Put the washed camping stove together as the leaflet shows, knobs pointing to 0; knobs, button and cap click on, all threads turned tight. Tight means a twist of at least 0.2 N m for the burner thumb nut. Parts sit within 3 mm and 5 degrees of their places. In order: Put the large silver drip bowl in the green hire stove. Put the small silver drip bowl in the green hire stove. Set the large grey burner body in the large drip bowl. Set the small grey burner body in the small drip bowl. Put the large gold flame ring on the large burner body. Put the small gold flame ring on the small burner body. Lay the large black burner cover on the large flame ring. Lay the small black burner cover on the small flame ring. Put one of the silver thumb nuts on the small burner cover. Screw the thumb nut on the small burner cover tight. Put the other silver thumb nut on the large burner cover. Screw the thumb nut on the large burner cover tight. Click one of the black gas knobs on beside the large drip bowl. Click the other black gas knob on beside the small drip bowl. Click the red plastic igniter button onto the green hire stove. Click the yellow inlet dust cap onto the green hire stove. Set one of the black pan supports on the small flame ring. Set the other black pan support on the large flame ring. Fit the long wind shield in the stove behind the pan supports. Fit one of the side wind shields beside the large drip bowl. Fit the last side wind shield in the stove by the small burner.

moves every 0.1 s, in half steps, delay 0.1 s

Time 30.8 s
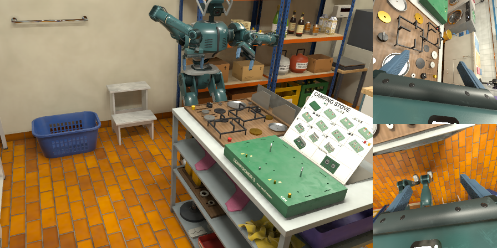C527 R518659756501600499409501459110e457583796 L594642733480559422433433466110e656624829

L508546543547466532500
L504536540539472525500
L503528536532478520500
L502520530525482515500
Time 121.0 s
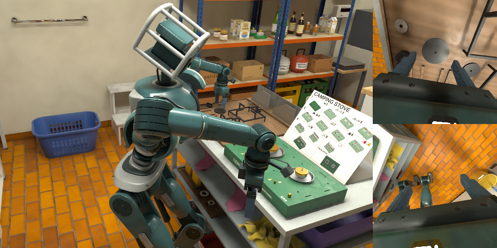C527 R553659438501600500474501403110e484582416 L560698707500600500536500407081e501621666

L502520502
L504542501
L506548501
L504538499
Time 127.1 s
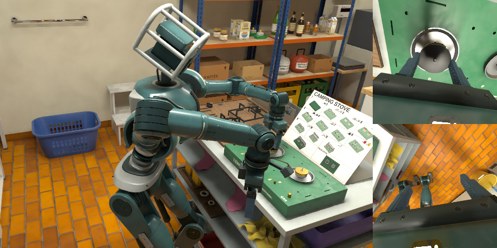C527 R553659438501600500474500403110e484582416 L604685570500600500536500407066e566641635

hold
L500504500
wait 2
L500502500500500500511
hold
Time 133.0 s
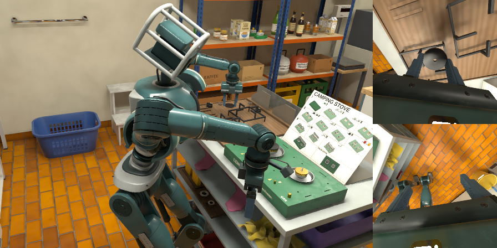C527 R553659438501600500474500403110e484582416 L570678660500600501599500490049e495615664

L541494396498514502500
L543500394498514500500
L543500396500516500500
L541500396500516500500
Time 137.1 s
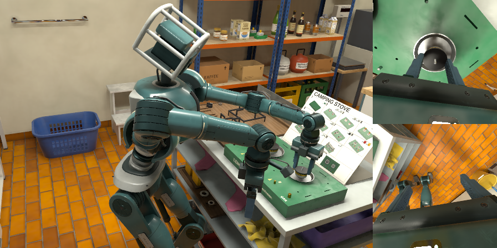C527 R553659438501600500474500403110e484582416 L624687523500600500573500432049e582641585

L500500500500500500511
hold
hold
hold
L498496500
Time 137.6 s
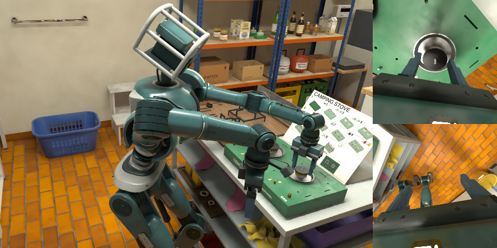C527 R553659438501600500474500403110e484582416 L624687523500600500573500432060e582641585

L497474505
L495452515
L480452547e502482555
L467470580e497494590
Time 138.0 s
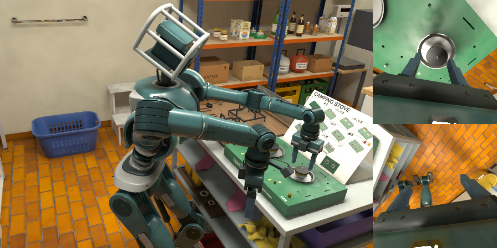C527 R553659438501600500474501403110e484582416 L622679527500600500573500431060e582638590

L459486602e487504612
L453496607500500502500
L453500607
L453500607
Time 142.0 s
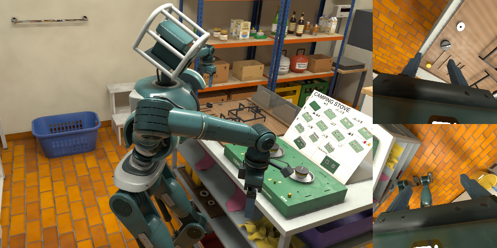C527 R553659438501600500474501403110e484582416 L538675728500600500573500432060e497618665

B499501498
L500500502 B493505489
B483513472
B473520454
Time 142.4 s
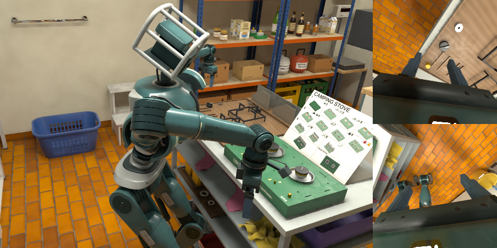C527 R548659438501600500471501404110e478582419 L542675729500600500571500430060e499618667

B468525444
L500502500 B468524446
B475520457
B486511476
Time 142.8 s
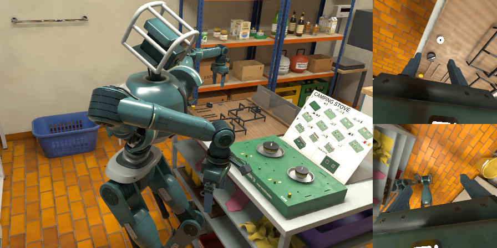C527 R523659442501600500457501410110e451582433 L561675730500600500560500420060e509618676

hold
hold
hold
hold
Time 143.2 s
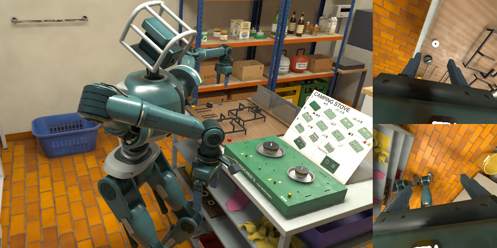C527 R521659442501600500456501410110e449582434 L563675730500600500559500419060e510618676

hold
hold
L500502500
L502518500
L504538499
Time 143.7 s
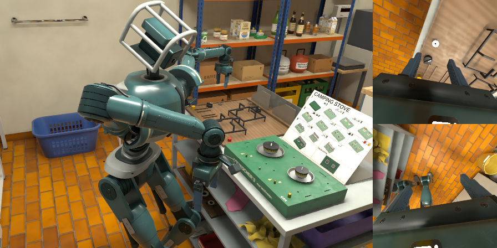C527 R521659442501600500456501410110e449582434 L563676730500600500559500419060e510619676

L504560499
L504572501
L504574501
L502570500
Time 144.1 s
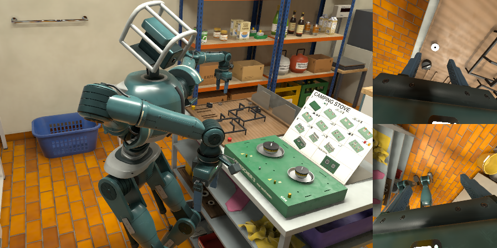C527 R521659443501600500456501410110e449582434 L564688730500600500559500419060e512624676

L500556500
L498540500
L500520500
L500506500
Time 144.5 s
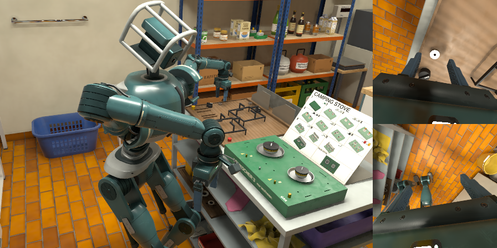C527 R521659443501600500456501410110e449582434 L564699730500600500559500419060e514627676

L500500500
hold
L500500500500500500475
hold
hold
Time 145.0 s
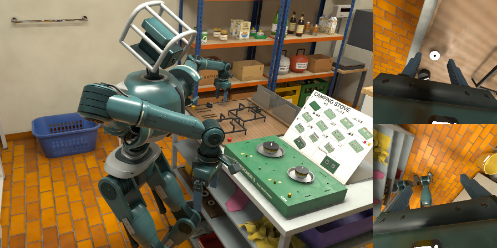C527 R521659443501600500456500410110e449582434 L564699730500600500559500419050e514627676

hold
hold
hold
L500504500
L498518500
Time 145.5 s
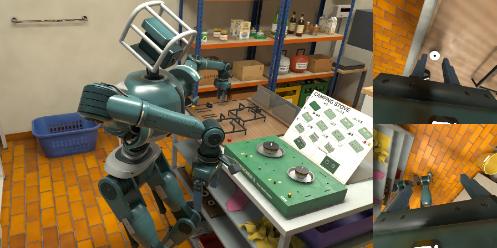C527 R521659443501600500456500410110e449582434 L564699730500600500559500419035e514627676

L498532498502500502500
L500536498
L502532500
L500518500
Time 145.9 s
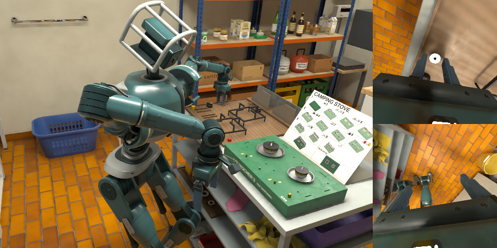C527 R521659443501600500456500410110e449582434 L563705730500600501559501419035e515630676

L498506500
hold
hold
L500500500500500500465
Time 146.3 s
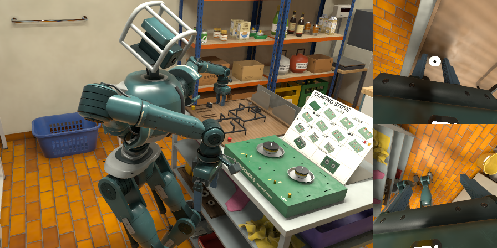C527 R521659443501600500456500410110e449582434 L563707730500600501559501419035e515630676

hold
hold
hold
L500496500
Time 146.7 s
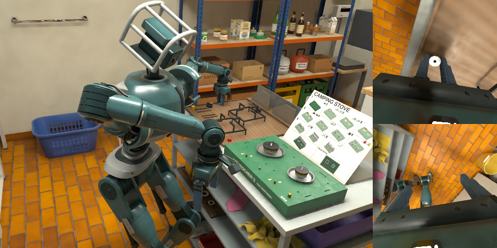C527 R521659443501600500456500410110e449582434 L563707730500600501559501419025e515630676

L500474500
L500446500
L501418496502498500500
L505402485500496500500
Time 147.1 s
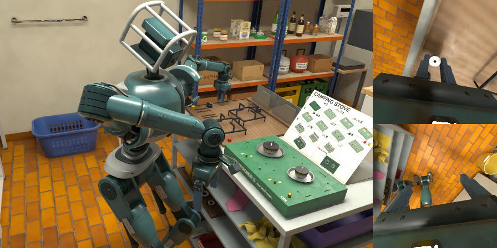C527 R521659443501600500456500410110e449582434 L564697730500600502559501419025e512626677

L511400463500494500500
L519410439500490500500
L526434415500486500500
L530460401498484500500
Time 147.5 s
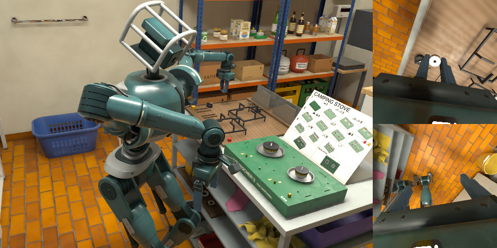C527 R521659443501600500456500410110e449582434 L567679719500600503564502424025e504617676

L532482390498482498500
L531494388498482498500
L533500388498482500500
L533502388498482500500
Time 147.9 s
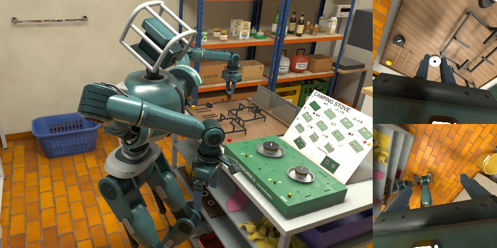C527 R521659443501600500456500410110e449582434 L573676696500600502573502432025e501614676

L535502385498482500500
L533500388498482498500
L533500388498482498500
L532500390498482500500
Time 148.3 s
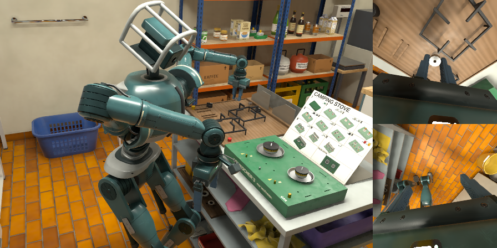C527 R521659443501600500456500410110e449582434 L580676673500600502582501442025e506613676

L532500390498482500500
L533500388498480500500
L532500390500480500500
L532500390500482498500
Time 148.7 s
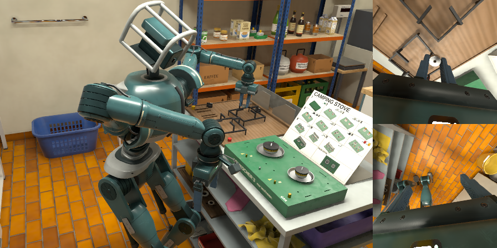C527 R521659443501600500456500410110e449582434 L587676650499600501589501454025e517615675

L534500390500482498500
L534500390498482500500
L534500390498482500500
L532500392500482500500
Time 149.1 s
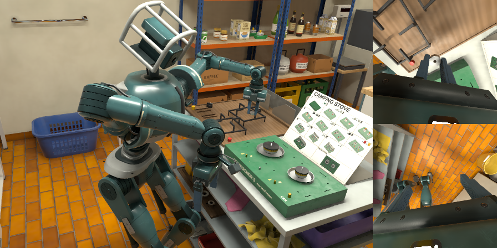C527 R521659443501600500456500410110e449582434 L594676626499600501594501466025e534623671

L532498392500482498500
L534498390500480498500
L534500390500480498500e587540436
L534500390500482500500e586530426
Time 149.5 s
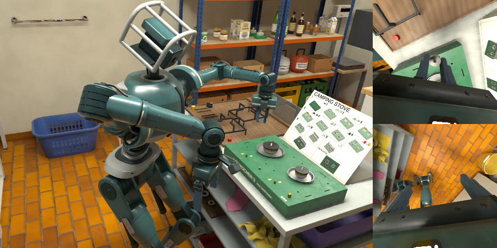C527 R521659443501600500456500410110e449582434 L601676604500600501598500479025e552633659

L534498390500482500500e580526419
L534498390500482498500e573528413
L532500390500482498500e564526408
L532500390498482498500e557518405
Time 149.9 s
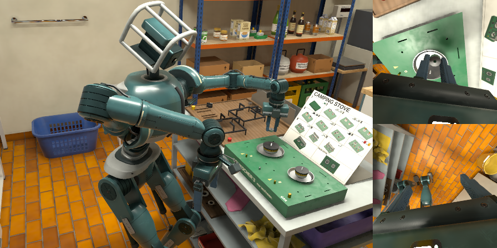C527 R521659443501600500456500410110e449582434 L607675581500600501600500492025e568638641

L534500390498482498500e550510403
L534498392500482498500e544502400
L534498390500482498500
L534500390500482498500
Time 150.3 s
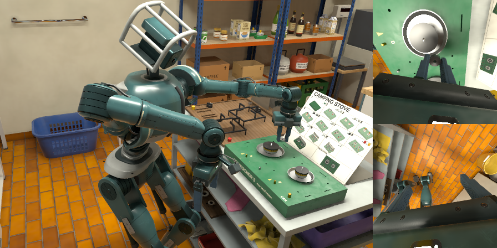C527 R521659443501600500456500410110e449582434 L614675557500600501600500506025e577639620

L534500390500482498500
L534498390500482498500
L532498394500482498500
L532502400498484498500
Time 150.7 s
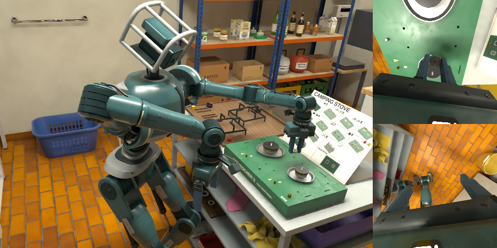C527 R521659443501600500456500410110e449582434 L621675535499600501598500519025e580637595

L526512424498488498500
L517520452500492498500
L510516480
hold
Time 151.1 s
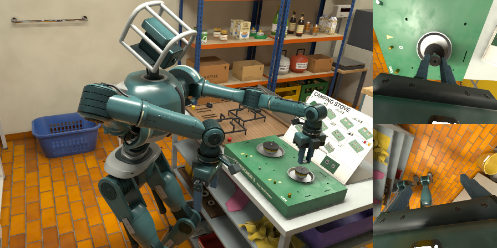C527 R521659443501600500456500410110e449582434 L624678523500600501597500525025e578635581

hold
hold
L498504500
L498510500498500500500
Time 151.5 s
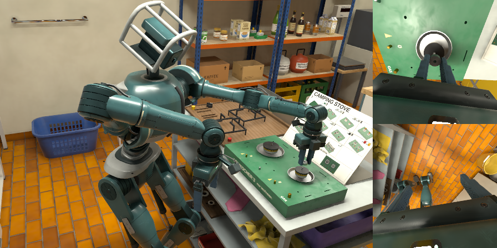C527 R521659443501600500456500410110e449582434 L624678523500600501597500525025e578636581

L498512502
L498510502
L498506500500500502500
L498504500
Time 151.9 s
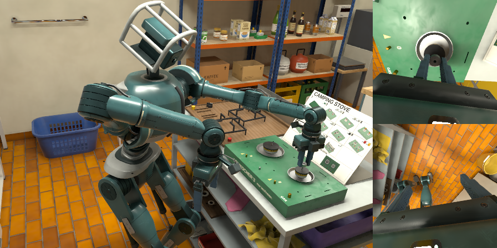C527 R521659443501600500456500410110e449582434 L624681523500600500597500525025e578637582

L498506500
L498512500
L500516500
L500516500500508500500
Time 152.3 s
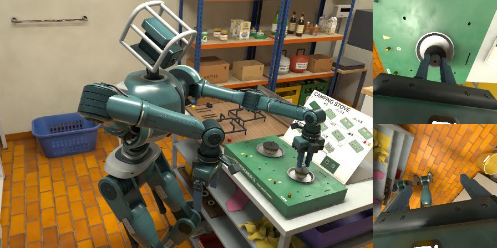C527 R521659443501600500456501410110e449582434 L624683523499600500597501525025e578638582

L500510500500546500500
L500504502500586500500e501492506
L500504502500610500500
L500504502500614500500
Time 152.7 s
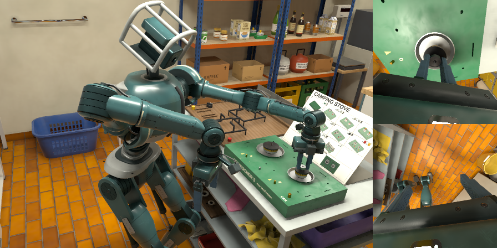C527 R521659443501600500456501410110e449582434 L624684523500600500597500475024e578637582

L500504502500614500500
L500504502500614500500
L500504502500614500500e503492504
L500504502500614500500
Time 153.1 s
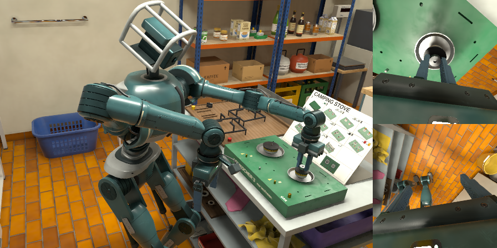C527 R521659443501600500456500410110e449582434 L624684523500600500548500412024e579637583

L500504502500614502500
L500504502500614502500
L500504502500614502500
L500504502498614500500
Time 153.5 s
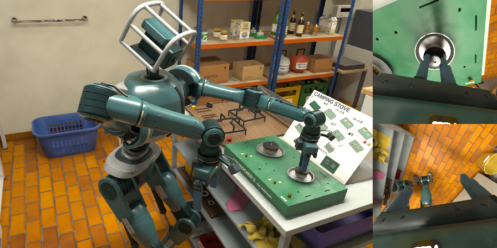C527 R521659443501600500456501410110e449582434 L624684523499600500469500405024e579636583

L500504502498616500500e503492506
L500504502500616500500
L500504502500614502500
L500504500500614502500
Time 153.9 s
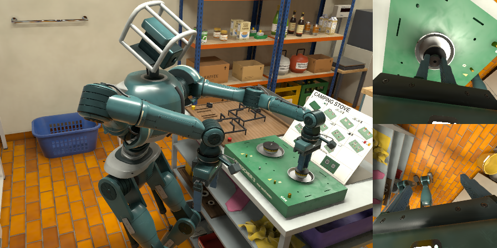C527 R521659443501600500456501410110e449582434 L624684523499600500409499458024e579635583

L500504500500614500500
L500504500500614500500
L500504500500614500500e500494502
L500504500500612500500
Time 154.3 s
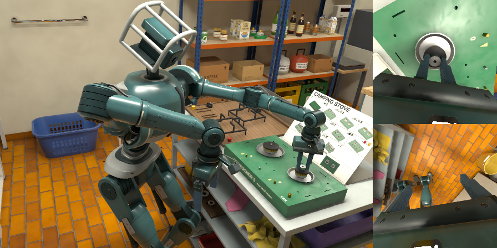C527 R521659443501600500456500410110e449582434 L624684523499600500407499538024e579634583

L500504500500612500500
L500504500500614500500
L500504500500614500500
L500504500500614500500e501492504
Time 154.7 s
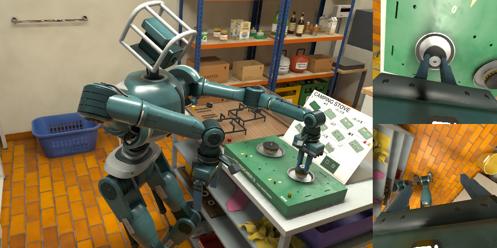C527 R521659443501600500456500410110e449582434 L624684523500600501464499593024e579634583

L500504500498614500500
L498504500498614502500
L498504500500614502500
L498504500500606500500
